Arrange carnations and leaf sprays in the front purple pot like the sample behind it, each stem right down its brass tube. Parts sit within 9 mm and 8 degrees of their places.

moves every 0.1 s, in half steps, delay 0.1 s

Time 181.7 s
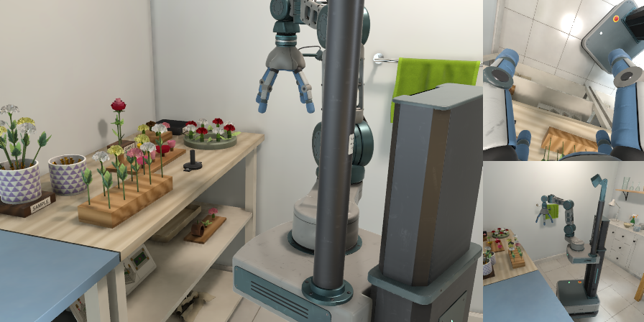C518 R531576608500600500430500428161t500407658i593500658m500593658r407500658e556519542

hold
R500494500
R500480500e500482500
R500464500e502464501
R500454500e502454501
R500460500e500458500
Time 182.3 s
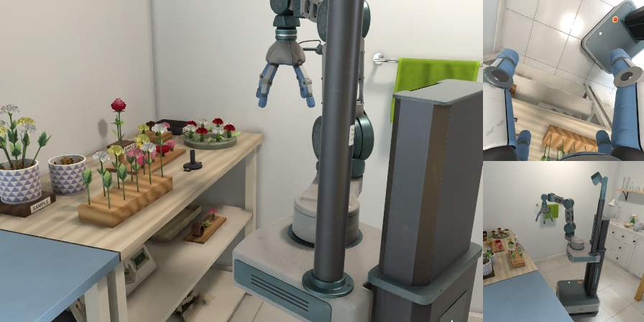C518 R531570608500600500430500428161t500407658i593500658m500593658r407500658e556516542

R500474500e500470500
R500490500e500488500
hold
hold
hold
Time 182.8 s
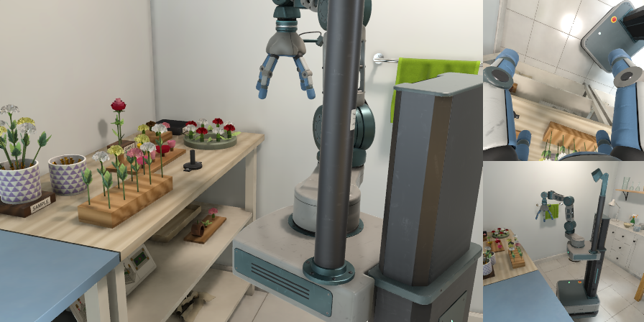C518 R531566608500600500430500428161t500407658i593500658m500593658r407500658e556510542

hold
B500500497
B500500490
B500500480
R502500501 B500500471
B500500464
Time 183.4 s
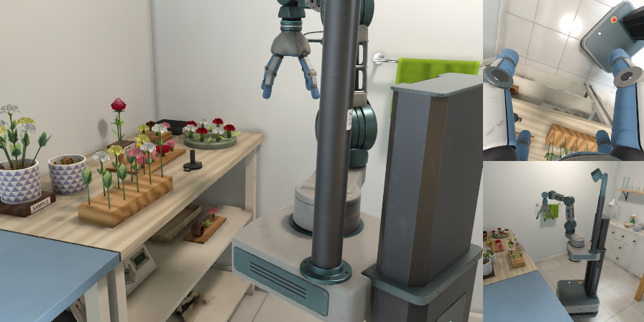C518 R537566609500600500427500432161t500407658i593500658m500593658r407500658e559510542

B500500457
B500500450
R502500499 B500500443
B500500437
B500500432
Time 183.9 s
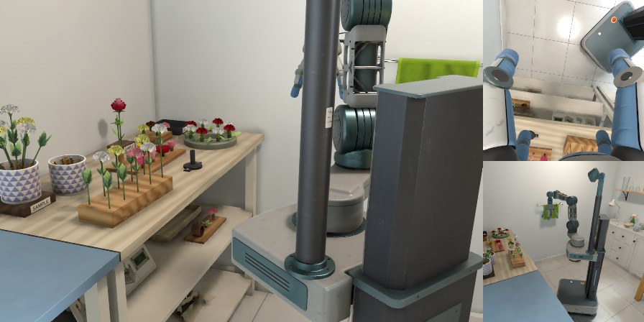C518 R559566610500600500416500446161t500407658i593500658m500593658r407500658e568510541

B500500428
B500500424
B500500421
B500500419
B500500418
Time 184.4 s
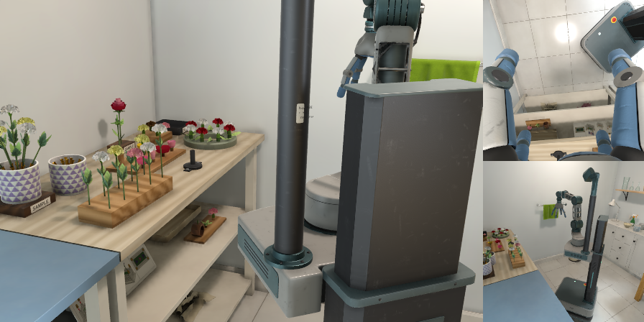C518 R599566602500600500403500475161t500407658i593500658m500593658r407500658e586510533

B500500417
R502498499 B500500418
B500500420
B500500423
R498500501 B500500427
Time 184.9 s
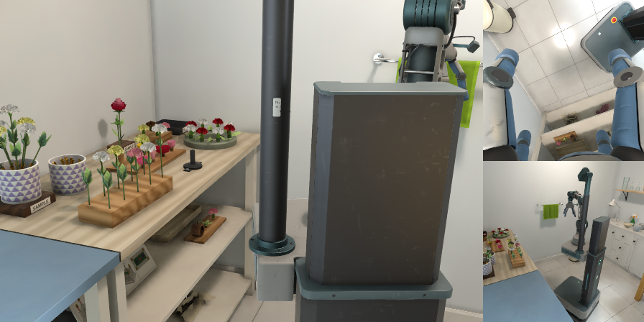C518 R633566583500600500400500505161t500407658i593500658m500593658r407500658e599510521

B500500431
B500500436
B500500441
B500500448
B500500456
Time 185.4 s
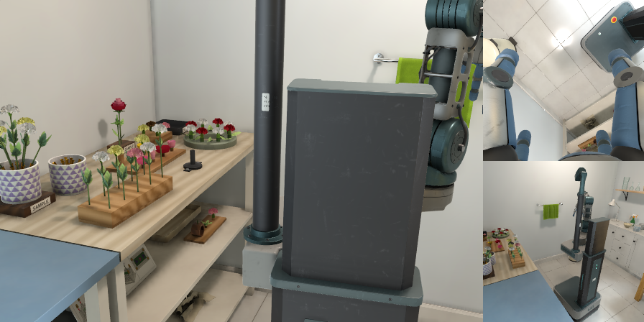C518 R654566562500600500404500529161t500407658i593500658m500593658r407500658e607510510

R499498501 B500500463
B500500471
B500500479
B500500488
R499500501
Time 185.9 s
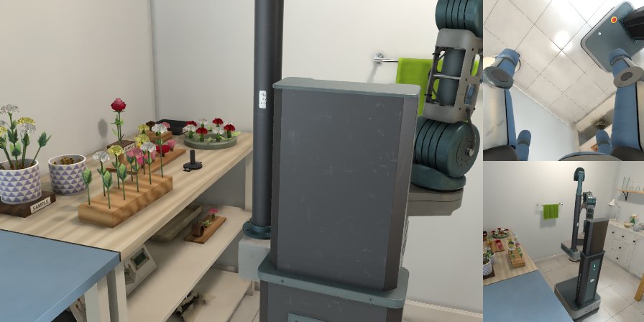C518 R661566552500600500408500538161t500407658i593500658m500593658r407500658e609510504

B502500503
B505500511
R500500503 B508500519
B510500527
B513500533
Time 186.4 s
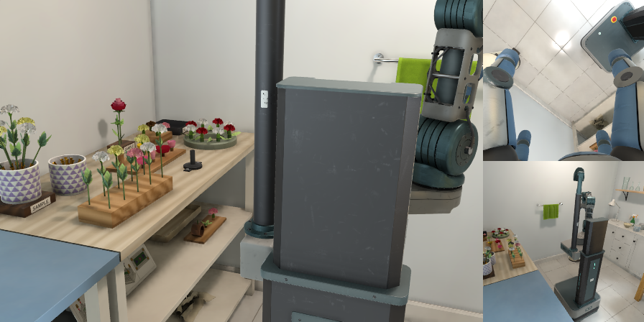C518 R659566558500600500406500535161t500407658i593500658m500593658r407500658e609510508

R499498501 B516501539
B519501544
B522501549
B524501554
B526502561
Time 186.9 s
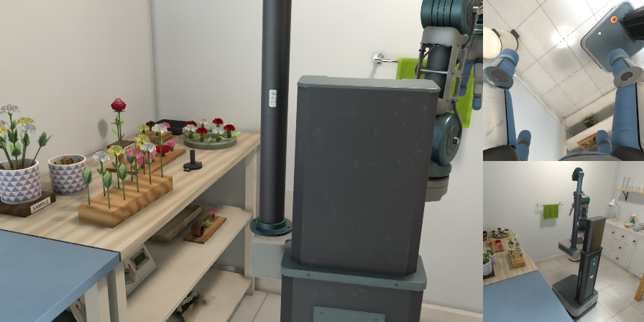C518 R647566588500600500401500517161t500407658i593500658m500593658r407500658e607510530

R498500501 B528502566
B530502568
B531502571
B533502576
R498500501 B534503579
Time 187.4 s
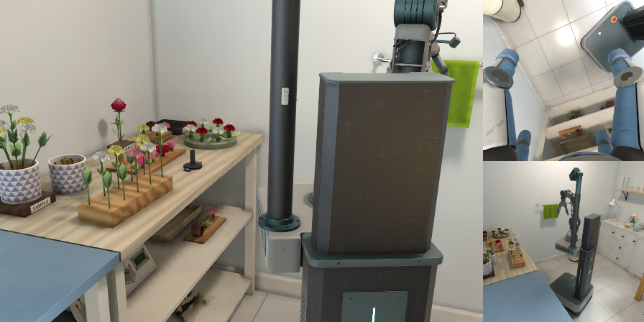C518 R623566621500600500400500493161t500407658i593500658m500593658r407500658e600510552

B535503581
B535503581
B535503580
B536503582
B536503582
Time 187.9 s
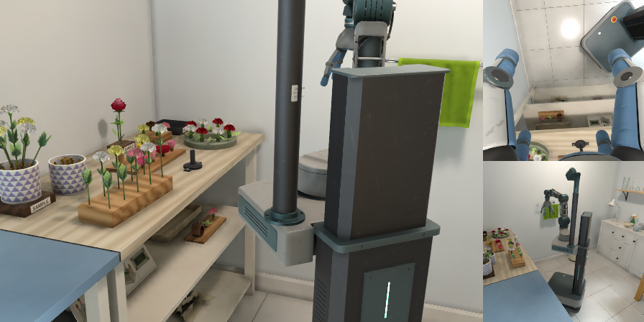C518 R582566654500600500408500462161t500407658i593500658m500593658r407500658e582510581

B535503581
B534503579
B534503577
B533503574
B531503571
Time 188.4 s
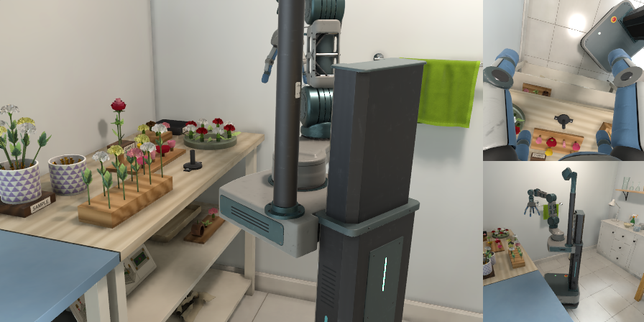C518 R533566673500600500424500435161t500407658i593500658m500593658r407500658e555510604

B529503567
B527502562
B525502557
B523502553
B521502549
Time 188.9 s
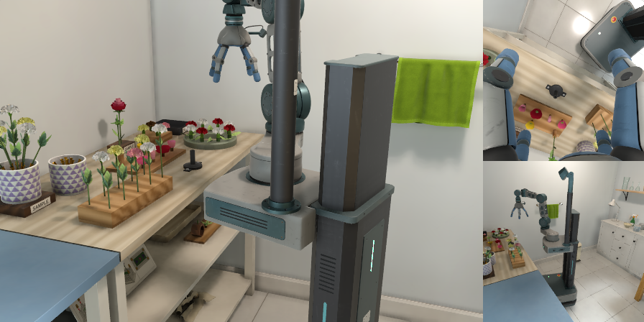C518 R488566677500600500444500417161t500407658i593500658m500593658r407500658e524510616

B519502542
B516501535
R502500501 B513501529
B510501524
R503500500 B507501518
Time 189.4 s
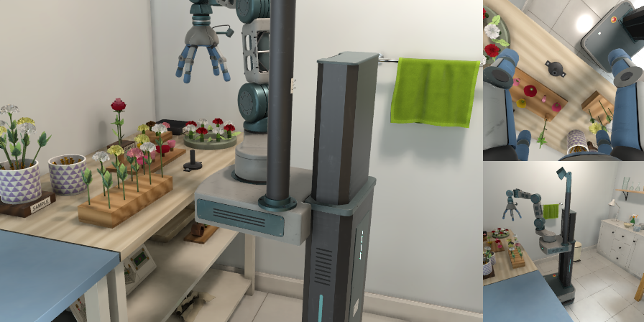C518 R467566674500600500454500411161t500407658i593500658m500593658r407500658e511510619

R503500500 B504501511
hold
hold
B500500500
R496500499
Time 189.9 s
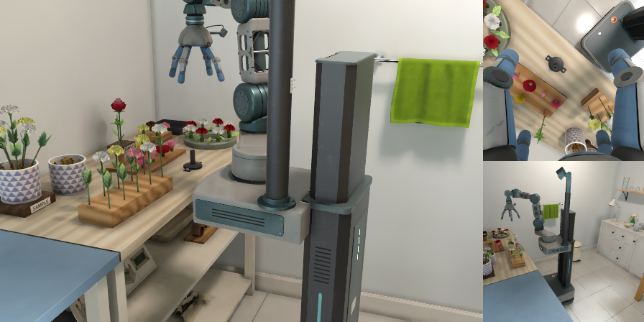C518 R463566674500600500456500410161t500407658i593500658m500593658r407500658e508510619

R485502496500502500500
R471506492500506500500
R451510484499510502500e468500498
R432516477499514502500e454500494
R414520467497518500500e446500491
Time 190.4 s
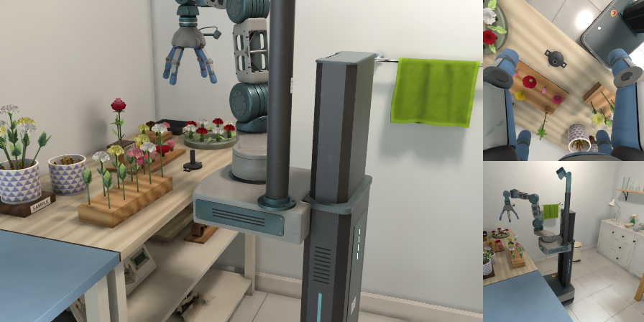C518 R456567672499600499451499413161t500407658i593500658m500593658r407500658e504510620

R403522459497522500500e439500490
R396524448499524502500e432500482
R388526435499526502500e429502474
R387528424498528499500e426500467
R392530414498528499500e427500460
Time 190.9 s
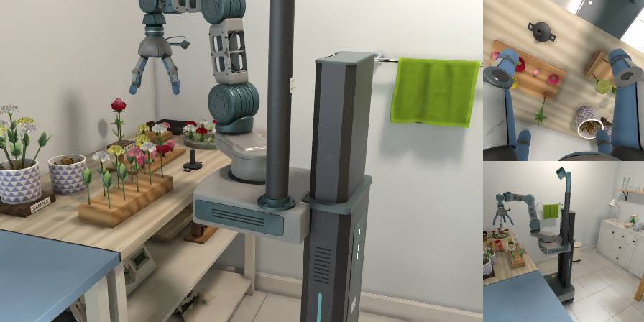C518 R429574658498600497434497425161t500407658i593500658m500593658r407500658e488510616

R396530405500528500500e432500451
R406530400500528500500e437502445
R417528396501526498500e442500441
R429528400501524498500e450500440
R442526406503522500500e459500442
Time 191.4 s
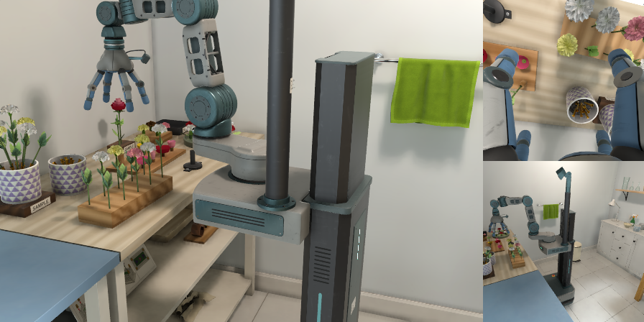C518 R402583630499600498416498446161t500407658i593500658m500593658r407500658e467510600

R454522413503520500500e468500447
R466518424503516500500e475500455
R474514439501512498500e481500462
R484510456501510498500e487500472
R490506474e494500482
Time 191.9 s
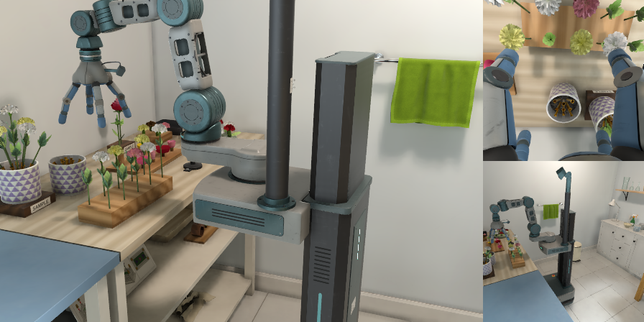C518 R394587613500600500409500458161t500407658i593500658m500593658r407500658e461510590

hold
hold
hold
hold
R481516508t500503500i497500500m500497500r503500500
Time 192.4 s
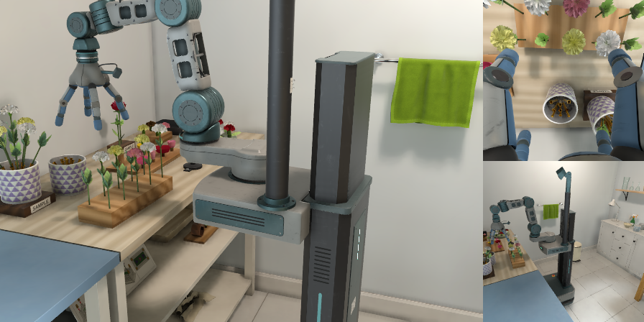C518 R393588611500600500408500460161t500407658i593500658m500593658r407500658e460510588

R462536519t500512500i488500500m500488500r512500500
R445554528500502500500t500512500
R437560532t500511499i489500499m500489499r511500499
R433566534t500501500i498500500m500498500r502500500
R430574537500500503500t500512501i482500502m500482502r518500502
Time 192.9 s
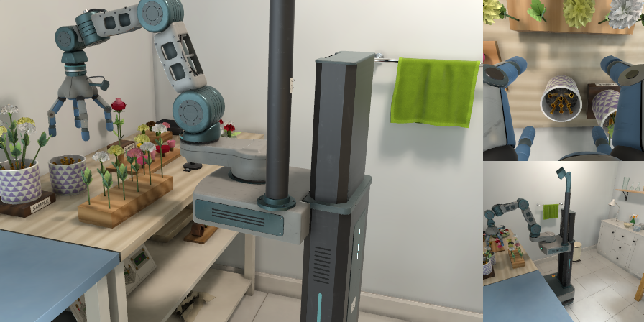C518 R379601617501600500408501460140t500421657i580500658m500580658r420500658e444516594

R431578535t500504501i495500501m500495501r505500501
R440580531t500512501i483500501m500483501r517500501
R461580520t500500499i502500498m500502498r498500498
R483576509t500503500i496500500m500496500r504500500
R496560502t500513499i481500499m500481499r519500499
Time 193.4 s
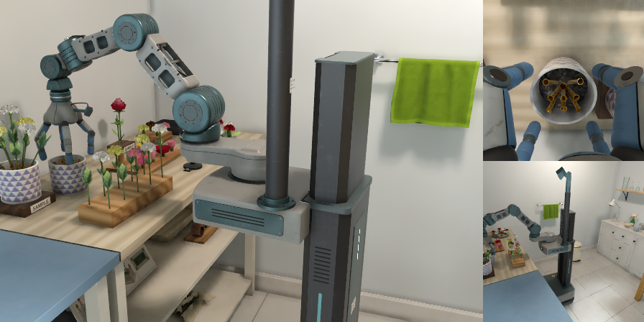C518 R367622624500600499408500460121t500429658i569500658m500569658r431500658e429528601

R500544500t500502500i496500500m500496500r504500500
R500524500t500512499i481500498m500481498r519500498
Rt500495499i506500498m500508498r493500498
Ri508500498m500509498r491500498
Rt500504500i496500499m500495499r504500499
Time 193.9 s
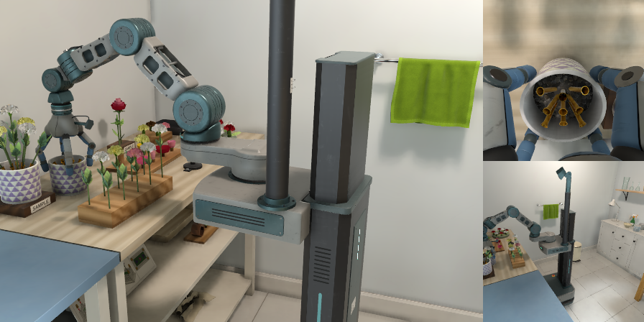C518 R366628624500600500408500460114t500433657i566500657m500566657r434500657e427530602

Rt500518499i475500498m500473498r526500498
Rt500529496i458500493m500457492r543500493
Rt500504500i493500500m500493500r506500500
Rt500514499i477500498m500477497r522500498
Rt500525496i462500492m500462492r537500492
Rt500529495i456500490m500457489r543500490
Rt500528495i457500490r542500490
Rt500526496i460500491m500460491r539500491
Rt500524497i463500492m500463492r537500492
Rt500523497i465500493m500465493r535500493
Rt500522498i466500494r534500494
Rm500466494r533500494
Rt500521498i467500494m500467494
Rt500522497i466500494m500466493
Rr534500493
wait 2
R502484501
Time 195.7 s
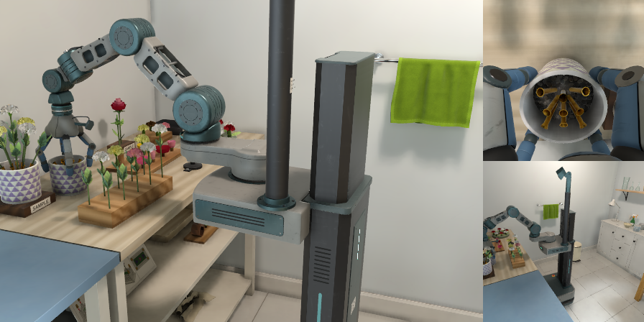C518 R366628624500600500408499460104t500438657i562500657m500561657r439500657e427530602

R510472503503498500500
R530468511505498497500
R552472518507498495500
R570472527507498495500
R579478532
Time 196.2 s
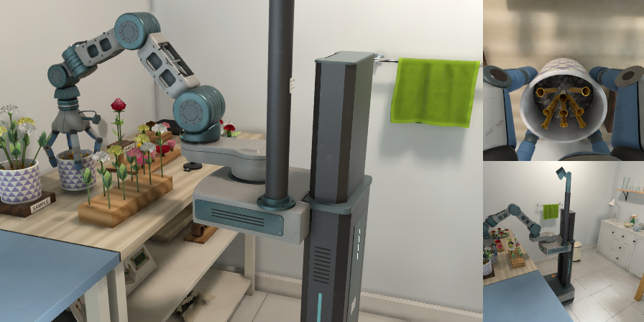C518 R376623627502600504409504459104t500438657i562500657m500561657r439500657e434524601

R585488534500500500500
R581498533496502502500
R569504529495504503500
R554508522495504503500
R530512511496502502500
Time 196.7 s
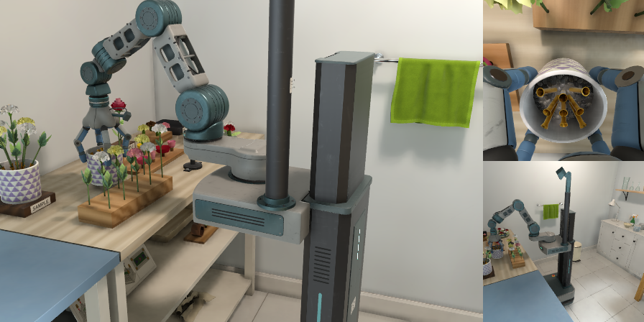C518 R395624635500600501408500460104t500438657i562500657m500561657r439500657e446517605

R509512505
R501512498
R500508500
hold
hold
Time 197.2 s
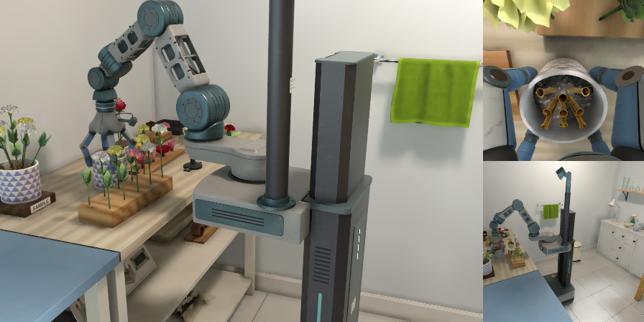C518 R396628636499600500408500461104t500438657i562500657m500561657r439500657e446518607

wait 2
R501502498t500511499i483500498m500483498r517500498
Rt500499500i501500500m500499500r501500500
R501500496t500498500i502500500m500502500r498500500
R501498496t500496500i504500500m500504500r496500500
R501494496t500491500i510500500m500511500r490500500
R501490498t500487500i511500500m500513500r487500500
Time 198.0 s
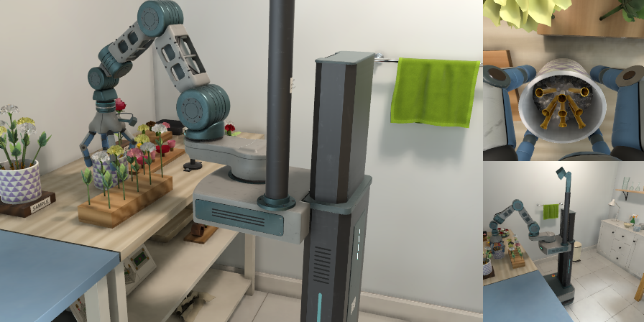C518 R396628636499600500408500461111t500434657i565500657m500564657r434500657e446518607

R502480501t500492500m500509500r490500500
R502466501t500498500r496500500
R500456500r501500500
R500450497500502500500r501500500
R500440490500508500500r501500500
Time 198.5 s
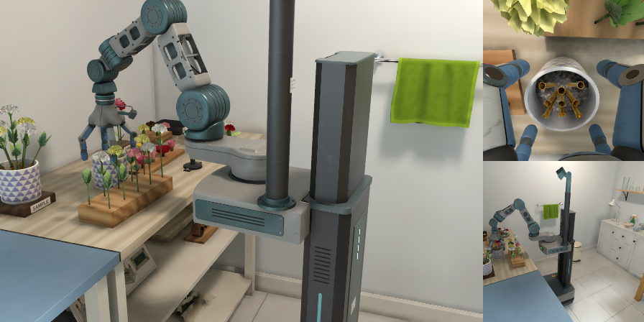C518 R396620636499600500408500461130t500425657i574500657m500574658r425500658e450515604

R502432478500512500500t500507500i494500500m500494500r506500500
R503428454501516498500t500513500i488500500m500488500r512500500
R505428433501516498500t500513500i488500500m500488500r512500500
R509438415501516498500t500513500i488500500m500488500r512500500
R513450406501514498500t500512500i488500500m500488500r512500500
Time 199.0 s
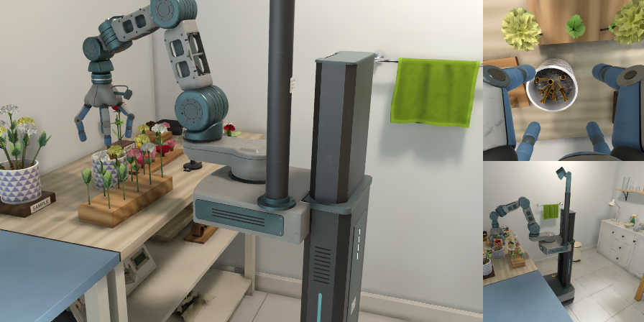C518 R397603627500600501404500471110t500437657i565500657m500565658r434500658e457512596

R515462400500510497500t500512500i488500500m500488500r512500500
R515472397t500505500i489500500m500489500r512500500
R516480396t500505500i495500500m500495500r505500500
R517486394498498499500t500501500i499500500m500499500r501500500
R517492394498494499500t500508499i490500498m500490498r510500498
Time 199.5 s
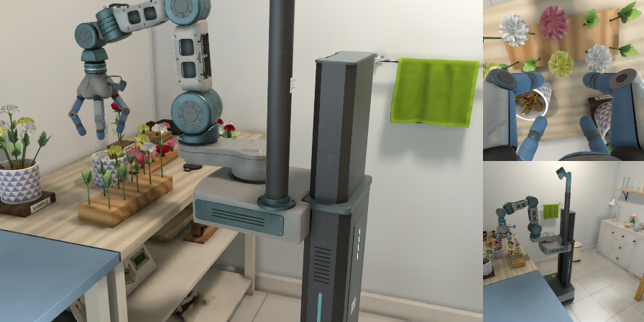C518 R401593598500600502402501478080t500451657i550500658m500550658r450500658e469509579

R519496395497490500500t500501500i499500500m500498500r501500500
R517502398497486500500t500507499i488500498m500488498r512500498e524502463
R514506404497484500500t500497501i502500501m500502501r498500501
R509512418498486499500
R506514438498488499500r495500501
